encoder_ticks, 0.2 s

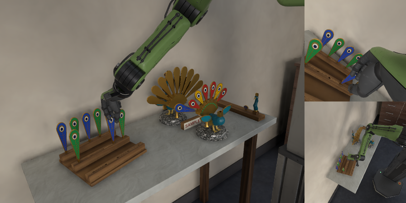R joints -39 56 102 -73 109, 226 -560 963, -8 -18 -98, 22 -96 16, 17, tips 15 31 124, 23 63 126, 6 63 125, -10 40 66. Torso joints 927. Base. Camera 461 184 1317, -43 -82 -37, -87 49 -6
1605,2685,3209,1216,3284,17,15,31,124,23,63,126,6,63,125,-10,40,66,927,0,0,2048

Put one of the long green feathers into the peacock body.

1620,2721,3182,1354,3364,17,15,31,124,23,63,126,6,63,125,-10,40,66,927,0,0,2048
